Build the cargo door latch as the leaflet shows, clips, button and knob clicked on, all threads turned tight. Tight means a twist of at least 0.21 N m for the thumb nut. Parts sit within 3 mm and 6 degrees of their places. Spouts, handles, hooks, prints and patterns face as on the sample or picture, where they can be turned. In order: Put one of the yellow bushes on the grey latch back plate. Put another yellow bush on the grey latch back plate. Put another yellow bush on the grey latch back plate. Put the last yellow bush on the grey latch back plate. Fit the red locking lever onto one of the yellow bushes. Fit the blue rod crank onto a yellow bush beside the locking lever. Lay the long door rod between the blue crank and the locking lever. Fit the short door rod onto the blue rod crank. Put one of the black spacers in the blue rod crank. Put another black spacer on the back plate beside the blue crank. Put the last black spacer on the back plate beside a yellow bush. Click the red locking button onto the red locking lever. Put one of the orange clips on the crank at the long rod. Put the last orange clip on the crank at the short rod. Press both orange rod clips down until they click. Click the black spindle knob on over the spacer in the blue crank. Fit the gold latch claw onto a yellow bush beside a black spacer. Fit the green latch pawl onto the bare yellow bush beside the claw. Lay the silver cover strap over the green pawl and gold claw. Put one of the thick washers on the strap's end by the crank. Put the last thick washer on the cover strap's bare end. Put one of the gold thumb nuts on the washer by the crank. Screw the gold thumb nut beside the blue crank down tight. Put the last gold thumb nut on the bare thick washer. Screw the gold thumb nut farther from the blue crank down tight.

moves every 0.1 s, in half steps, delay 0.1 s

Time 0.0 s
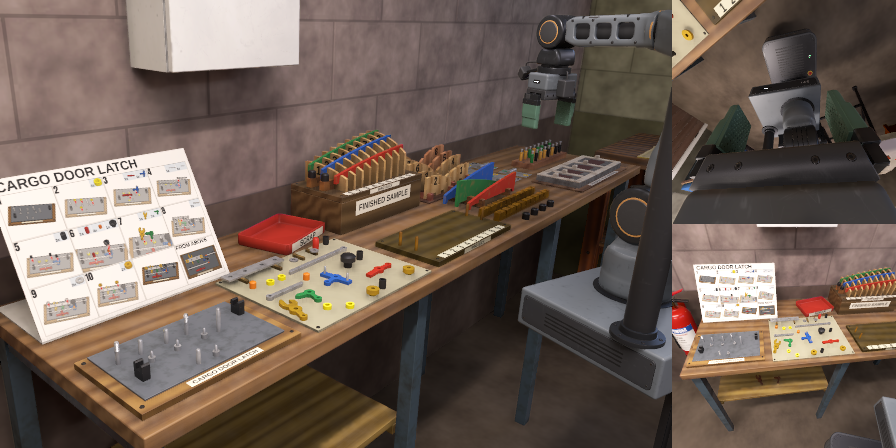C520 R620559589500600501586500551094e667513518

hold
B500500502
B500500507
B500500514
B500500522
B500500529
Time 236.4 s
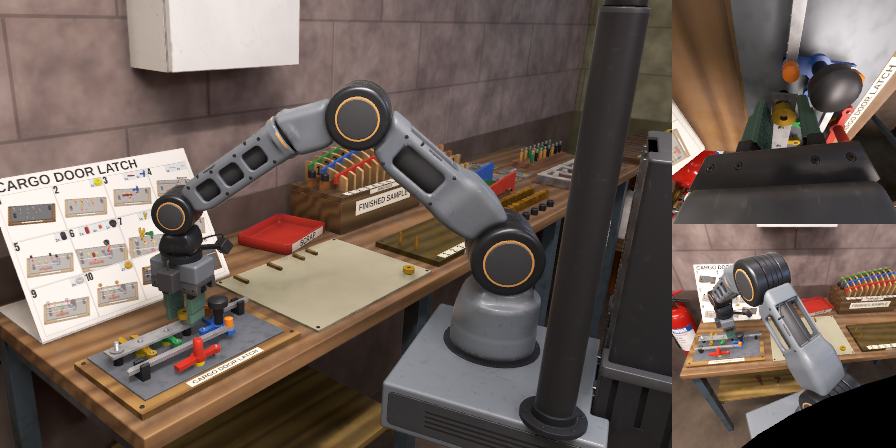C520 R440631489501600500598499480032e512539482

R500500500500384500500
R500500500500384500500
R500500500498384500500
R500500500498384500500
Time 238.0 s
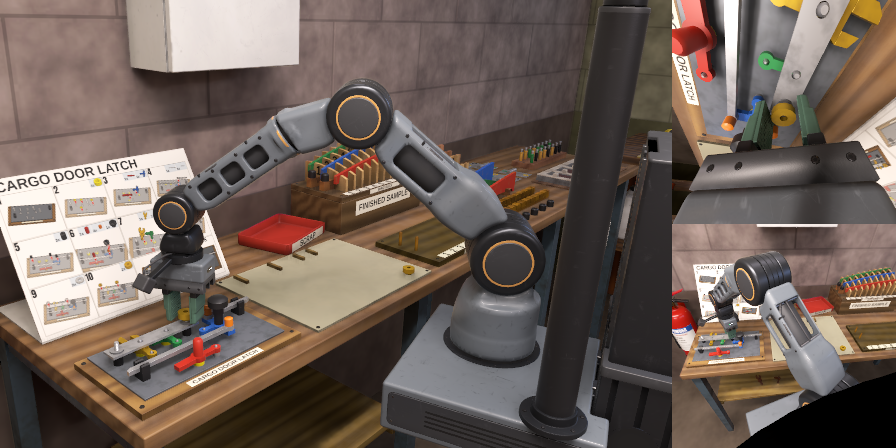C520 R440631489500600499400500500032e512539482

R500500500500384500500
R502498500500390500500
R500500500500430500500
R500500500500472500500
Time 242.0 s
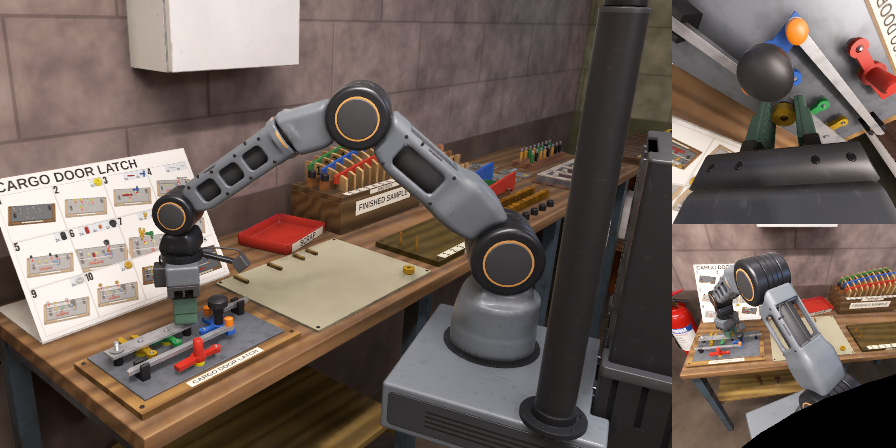C520 R440631489500600499514499401026e512539482

hold
R500500500500500500500
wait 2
R500500500500500500510
R500500500500500500507
hold
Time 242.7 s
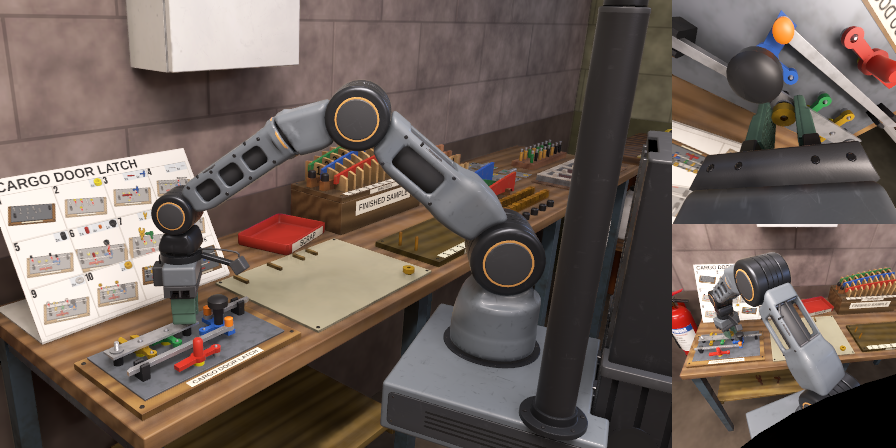C520 R440631489501600499511499401026e512539482

hold
hold
hold
R500500500500492500500
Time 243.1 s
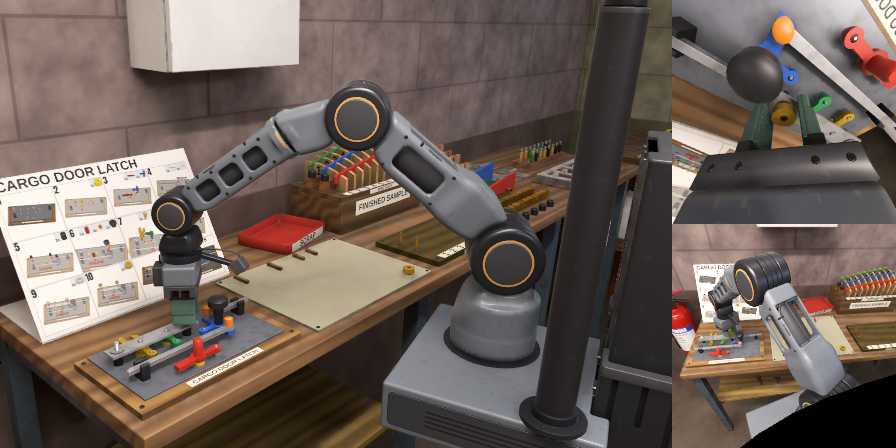C520 R440631489501600499511499401033e512539482

R500500500500452500500
R500500500500410500500
R500498500500390500500
R500498500498384500500
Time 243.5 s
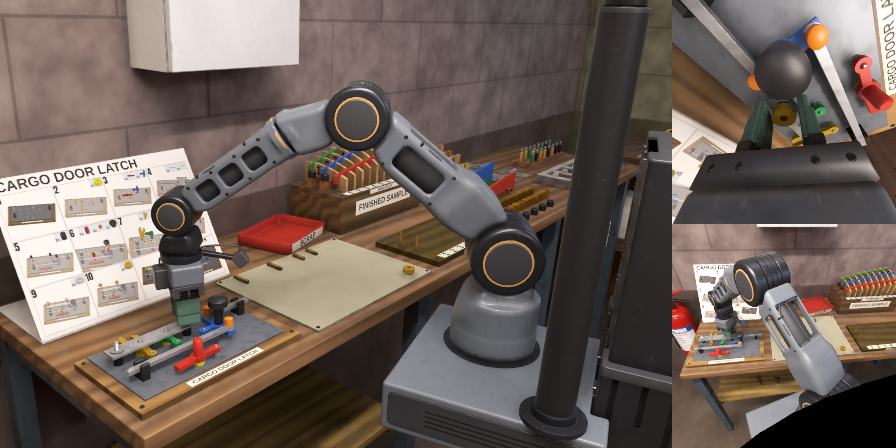C520 R440631489501600500560500420033e512539482

R500500500498382500500
R500500502498384500500
R500500500500384502500
R500500500500384502500
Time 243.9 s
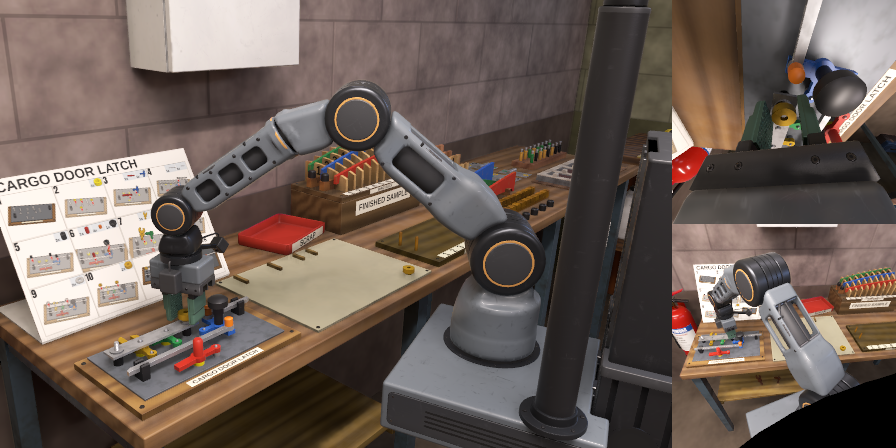C520 R440631489500600501600500491033e512539482

R500500500500384500500
R500500502498384498500
R500500500498382500500
R500500500500384500500
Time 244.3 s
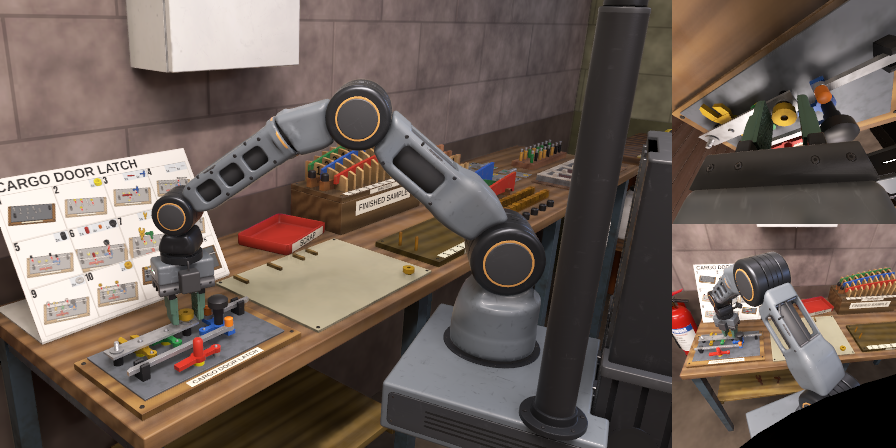C520 R440631489500600501574500568033e512539482

R500500500500384500500
R500500500500384500500
R500500500498382500500
R500500500498382500500
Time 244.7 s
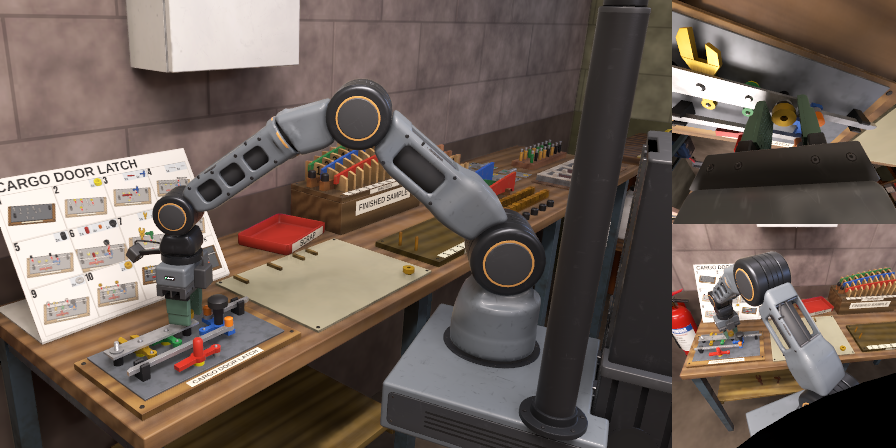C520 R440631489499600500499500600033e512539482

R500500500498384500500
R500500500500386500500
R500500500500386502500
R500500500500384502500
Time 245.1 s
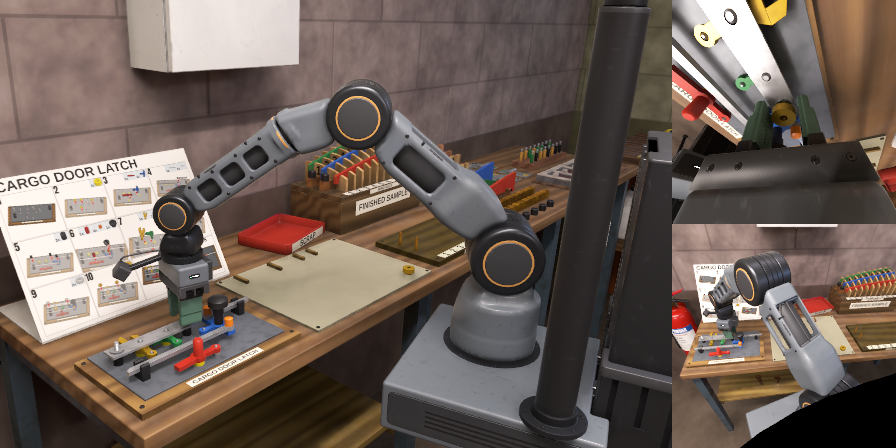C520 R440631489499600500426500567033e512539482

R500500500498382500500
R500500500500384500500
R500500500500384500500
R502498500500384500500
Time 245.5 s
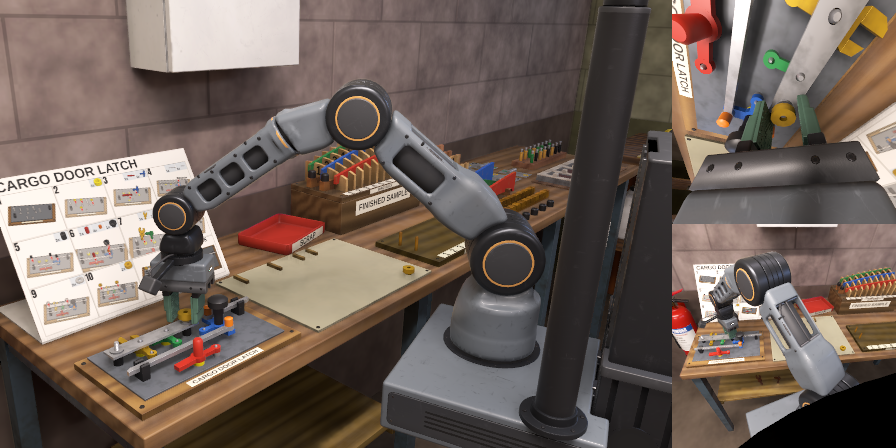C520 R440631489500600499401500489033e512539482

R500500500498384500500
R500500500498392500500
R500500500500430500500
hold
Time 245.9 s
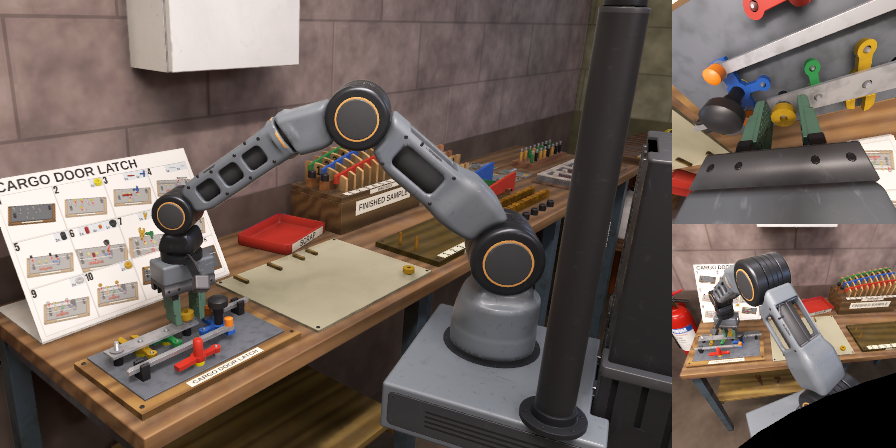C520 R440631489501600499432500427033e512539482

R500500500500496500500
R500500500500500500467
hold
hold
hold
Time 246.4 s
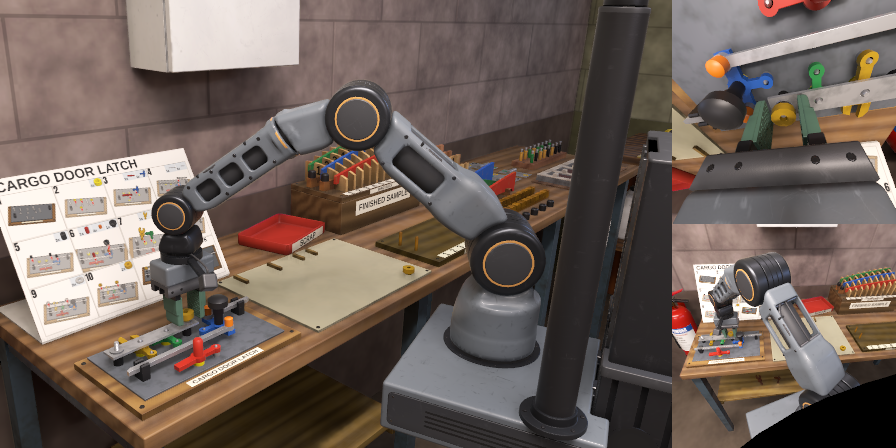C520 R440631489501600499433500425032e512539482

hold
hold
R500500500500508500500
R500500500500546500500
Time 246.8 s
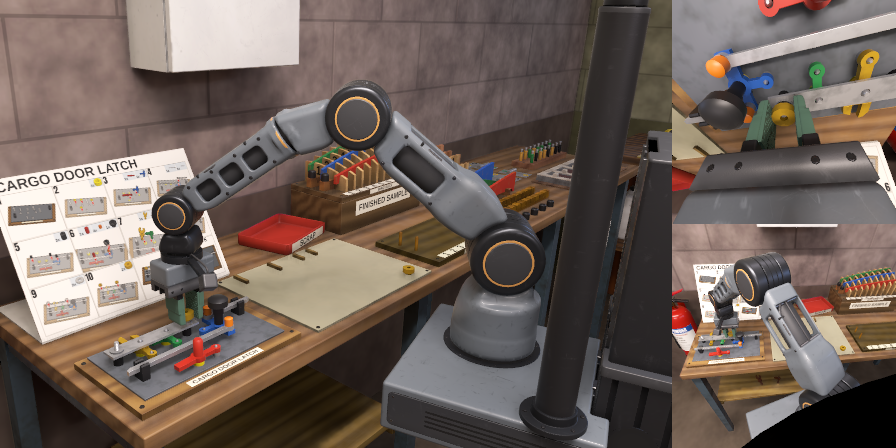C520 R440631489501600499432500427025e512539482

R500500500500588500500
R500500500500612500500
R500500500502616500500
R500500500502616500500
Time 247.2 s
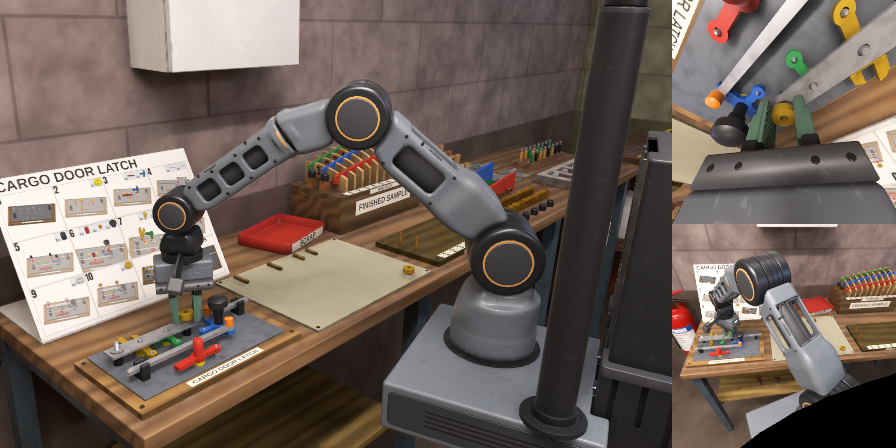C520 R440631489500600499401500489025e512539482

R500500500502616500500
R500500500502616500500
R500500500502616498500
R500500500502616498500
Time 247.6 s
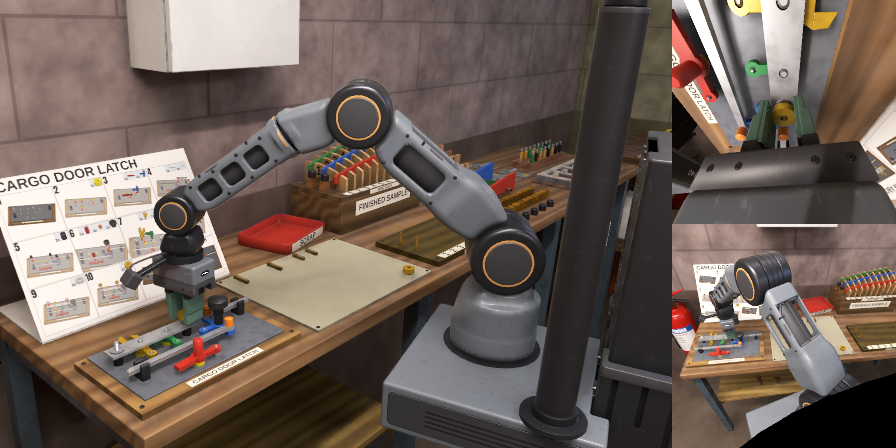C520 R440631489499600499425500567025e513539482

R500500500502616498500
R500500500500616500500
R500500500500616500500
R500500500502616500500
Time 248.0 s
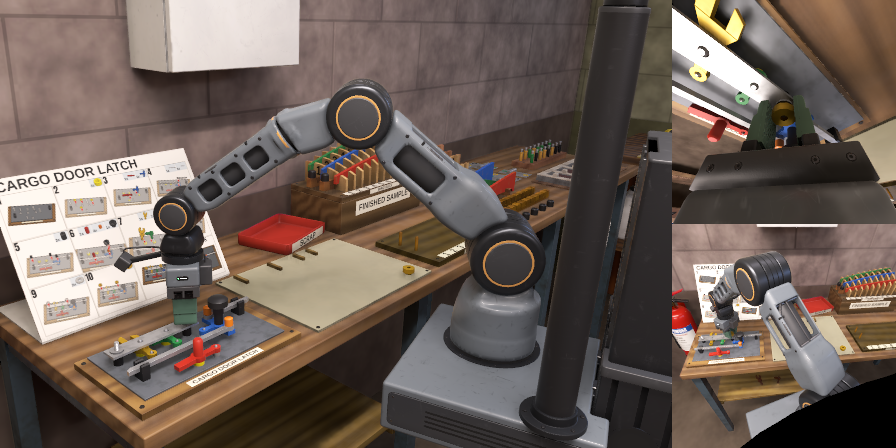C520 R440631489499600500499500600025e513539482

R500500500502618498500
R500500500502616498500
R500500500502616498500
R500500500502616498500
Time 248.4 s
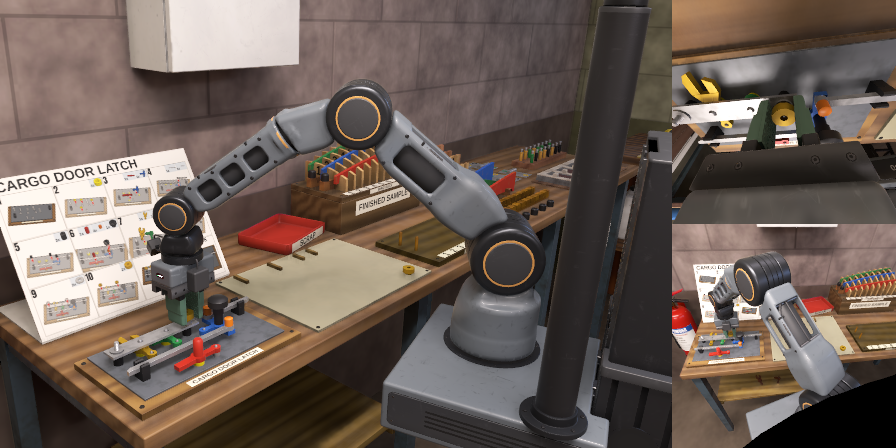C520 R440632489500600500574500567025e512539482

R500500500502614498500
R500500500502616498500
R500500500502616498500
R500500500502618498500
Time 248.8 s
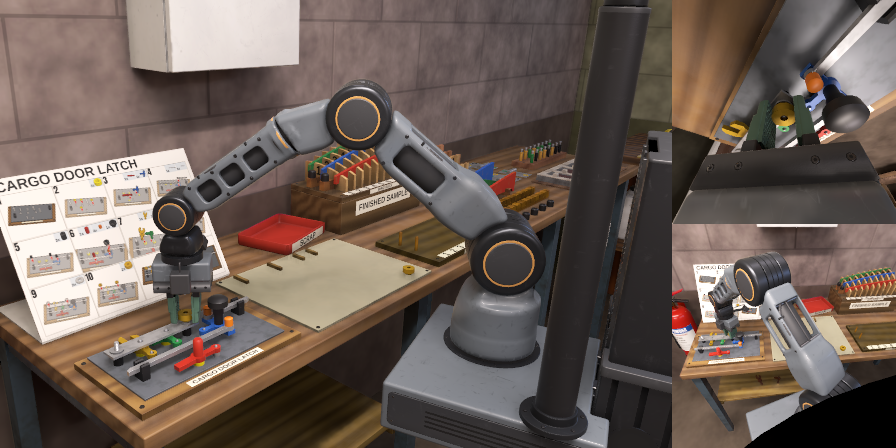C520 R440632489500600500600500490025e512539482

R500500500500616498500
R500500500500616498500
R500500500500616498500
R500500500500616498500
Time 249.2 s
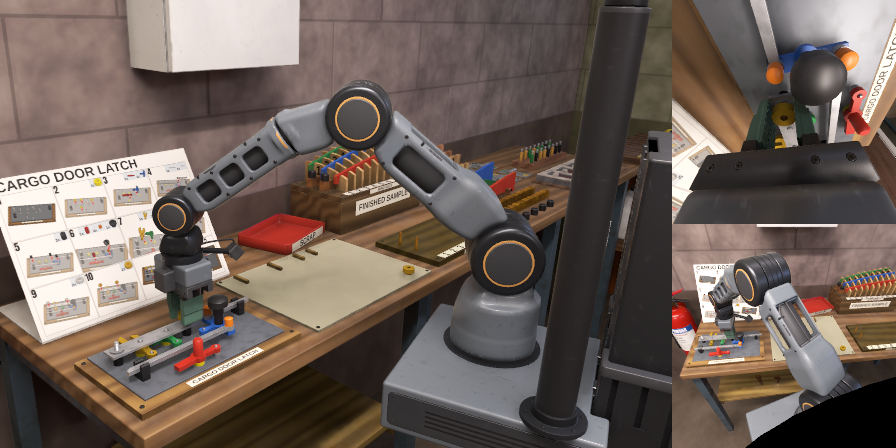C520 R440632489500600500560500420025e512539482

R500500500500610498500
R500500500500572498500
hold
hold
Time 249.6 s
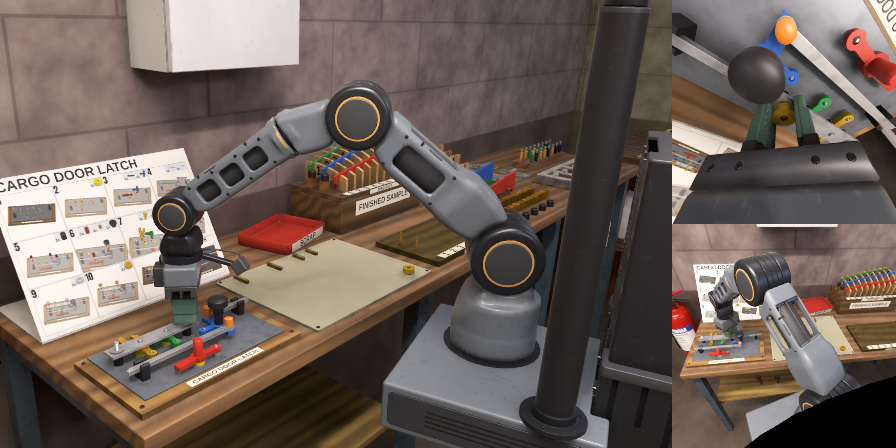C520 R440632489500600500512500401025e512539482

hold
R500500500500500498510
R500500500500500498508
hold
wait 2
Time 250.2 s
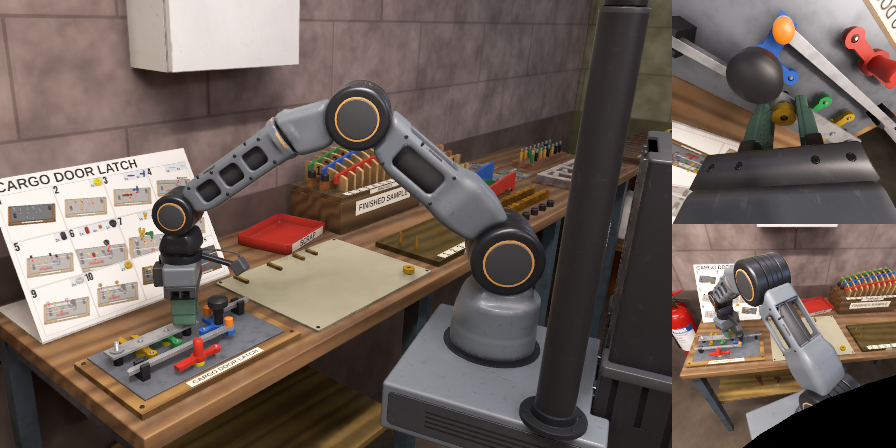C520 R440632489501600500512500401033e512539482

hold
R500500500500474500500
R500500500500430500500
R500500500498398500500
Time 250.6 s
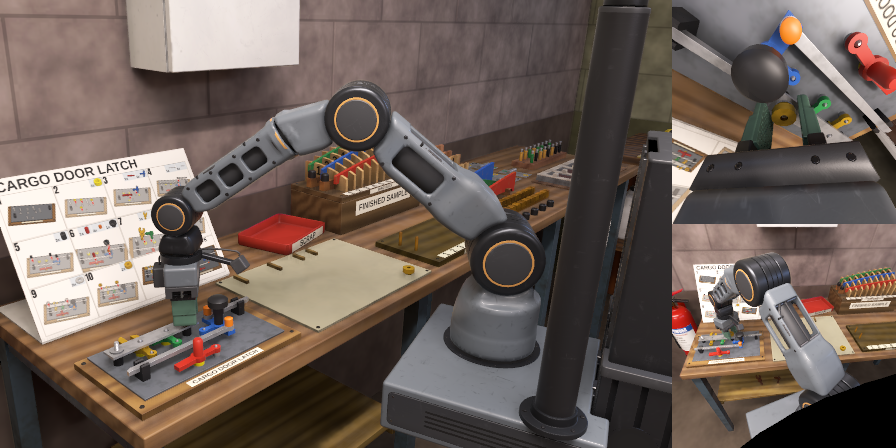C520 R440632489501600500533500406033e512539482

R500500500498386500500
R500500502498382500500
R500500500500382502500
R500500500500382502500
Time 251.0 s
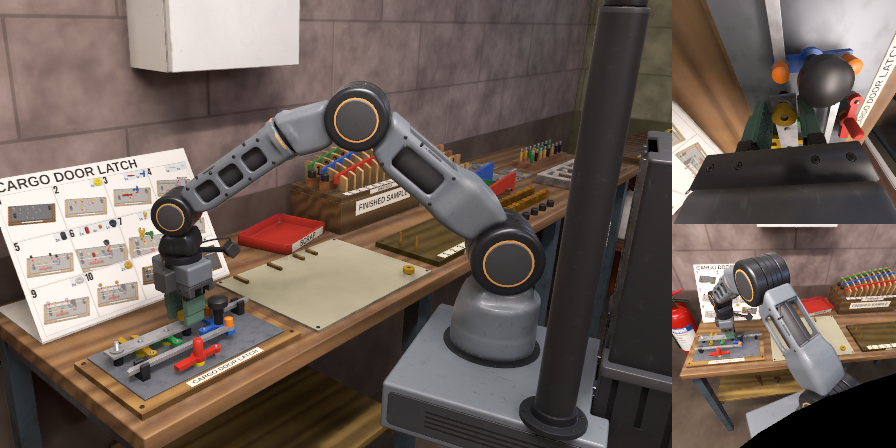C520 R440632489501600500592499460033e512539482

R500498500500384500500
R500498500498384500500
R500500500498384500500
R500500502500382500500
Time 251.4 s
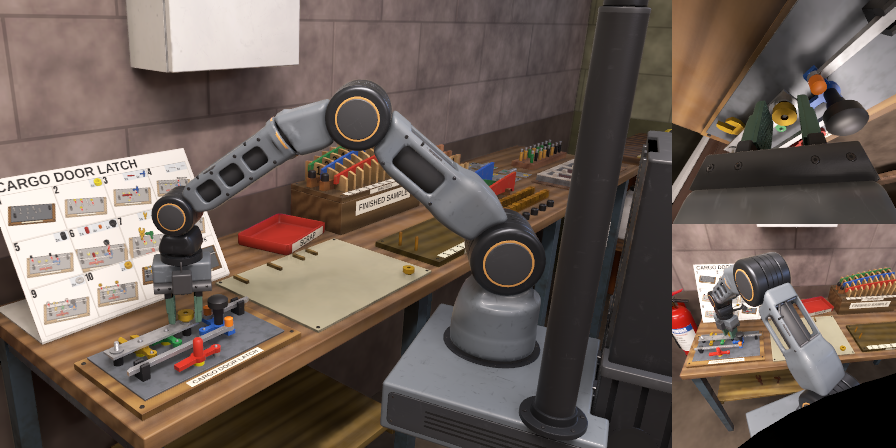C520 R440632489500600500591500541033e512539482

R500500500500384500500
R500500500500384500500
R500500500500384500500
R500500500498382500500
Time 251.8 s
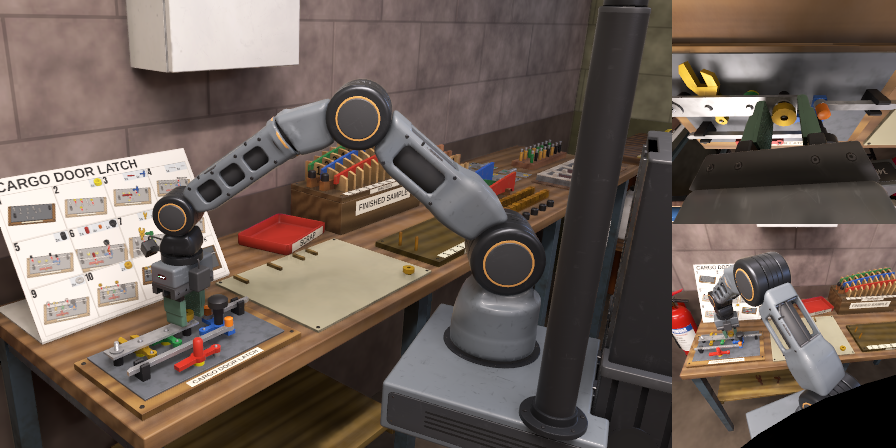C520 R440632489499600501531499595033e512539482

R500500500498382500500
R500500500500384500500
R500500500500384500500
R500500500500382500500
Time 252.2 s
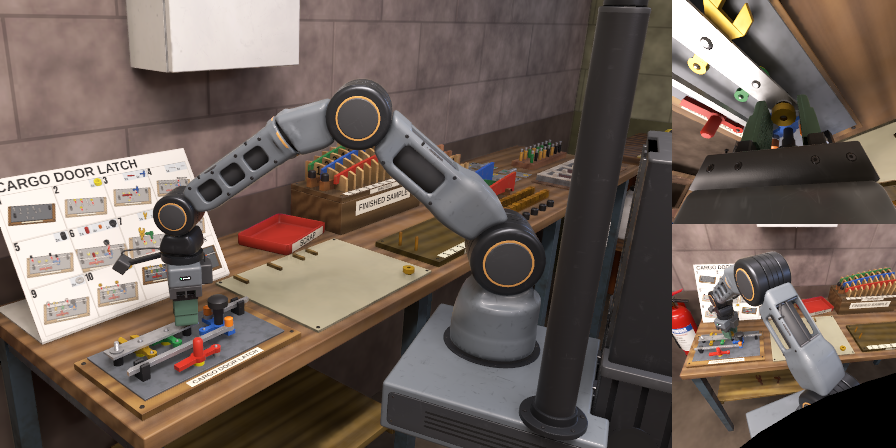C520 R440632489499600500450500587033e512539482

R500500500498382500500
R500500500498384500500
R500500500500384500500
R500500500500384502500
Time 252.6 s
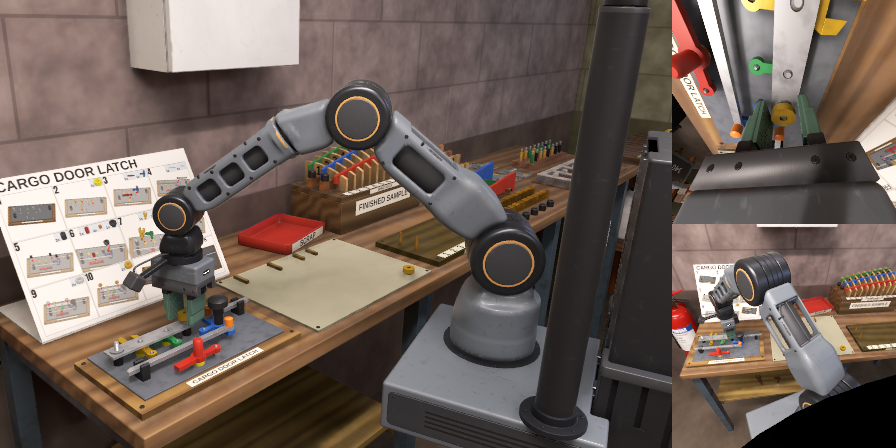C520 R439632489500600499402500520033e512539482

R502500500498384500500
R502500500498384500500
R500500500500384500500
R500500500500408502500
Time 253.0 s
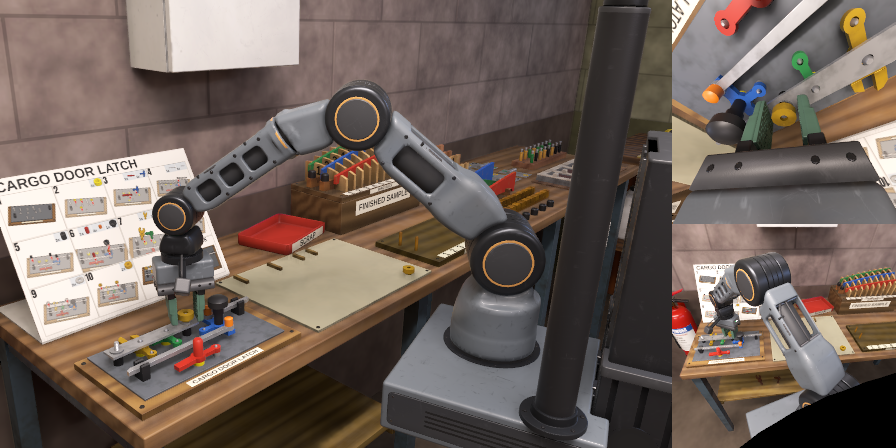C520 R440632489500600499419500441033e512539482

R500500500500452500500
hold
hold
R500498500500502500467
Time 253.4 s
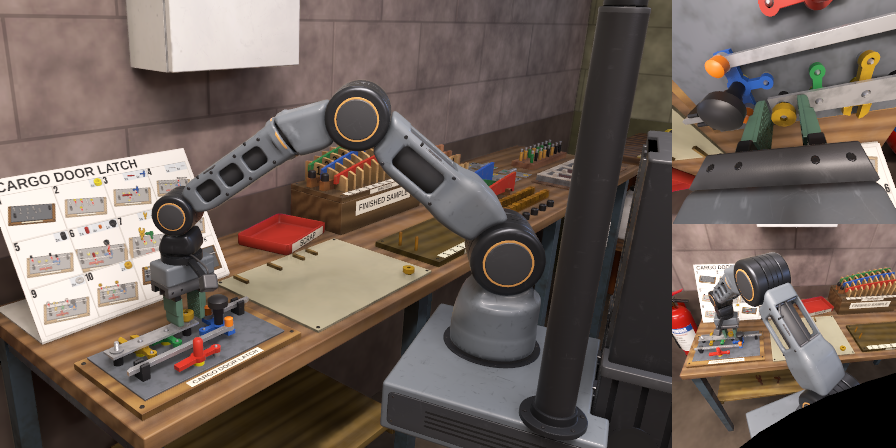C520 R440632489501600499434500425033e512539482

hold
hold
hold
hold
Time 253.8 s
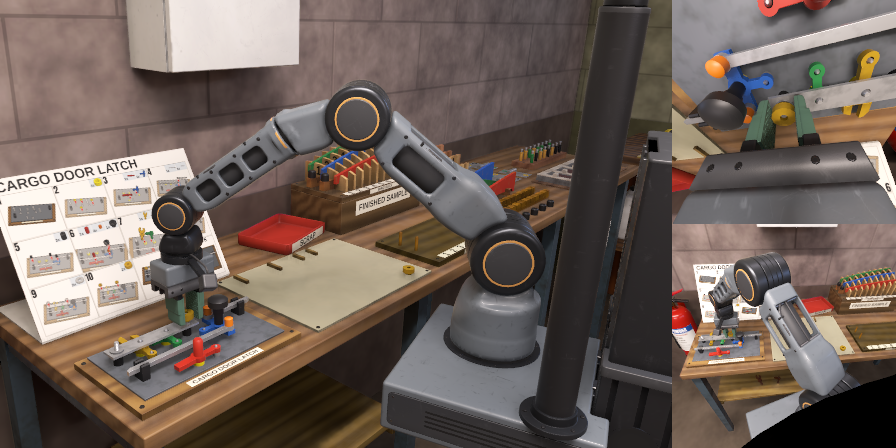C520 R440632489501600499433500426025e512539482

hold
R500500500500522500500
R500500500500564500500
R500500500500596500500
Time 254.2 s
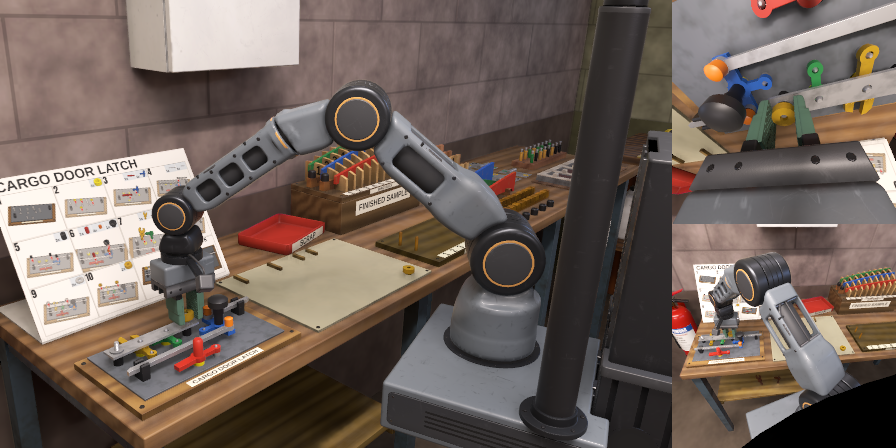C520 R440632489501600499420500440025e512539482

R500502500500608500500
R500500500502606500500
R500500500502608500500
R500500500502608500500
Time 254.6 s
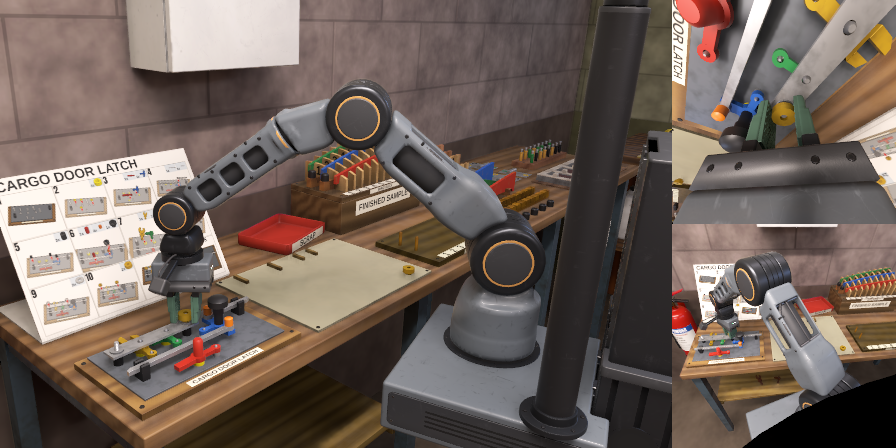C520 R440632489499600499401500513025e512539482

R500500500502608500500
R500500500502608498500
R500500500502608498500
R500500500502610498500
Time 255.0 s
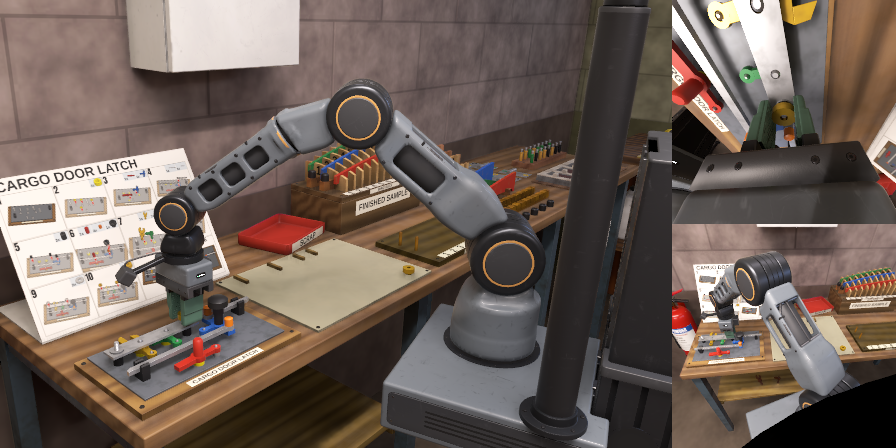C520 R440632489499600500438500579025e513539482

R500502500500610500500
R500500500500610500500
R500500500502608498500
R500500500502608498500
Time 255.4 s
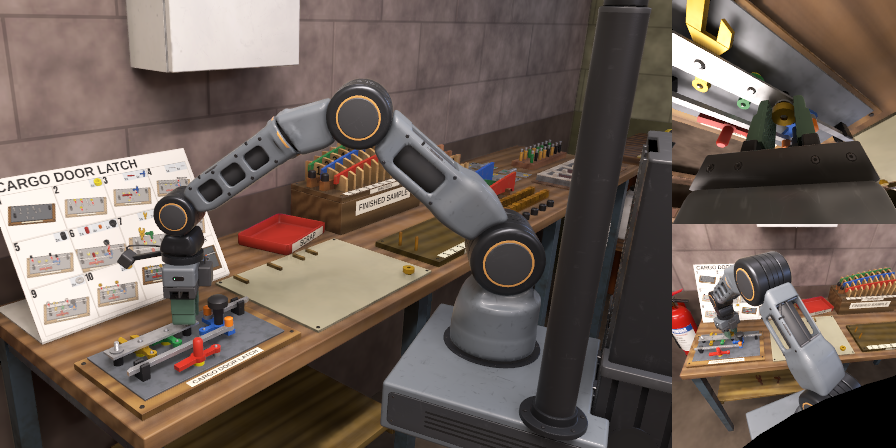C520 R440632489499600500512500599025e512539482

R500500500502608500500
R500500500502606500500
R500500500502608498500
R500500500502610498500
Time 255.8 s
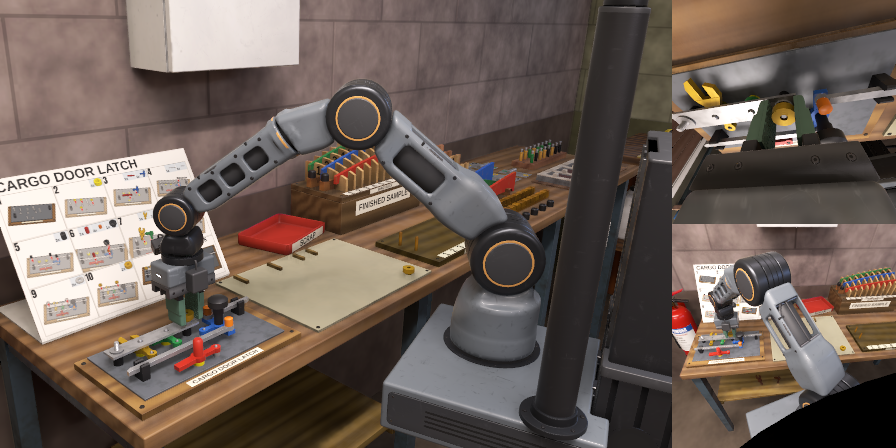C520 R440632489500600500578500562025e512539482

R500500500502608498500
R500500500502606498500
R500500500502608498500
R500500500500610498500
